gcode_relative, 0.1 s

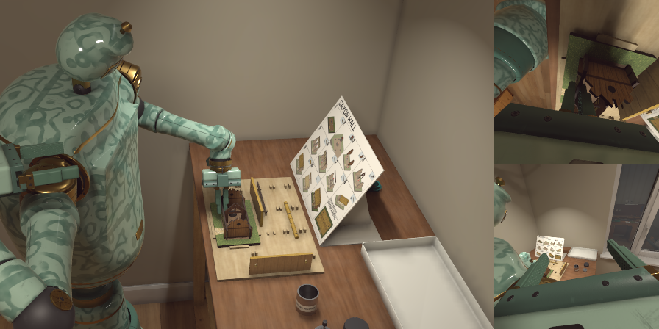R 108 -296 624, 84 53 -8, 53 -82 20, 110. L 307 328 49, 11 -41 -91, 96 27 0, 8. Base. Camera 500 -1187 1276, -7 82 -57, 99 11 5

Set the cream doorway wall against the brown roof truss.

T2 G91 G1 X0.0 Y0.0 Z0.0 A0.0 B0.0 C0.0 S18.1
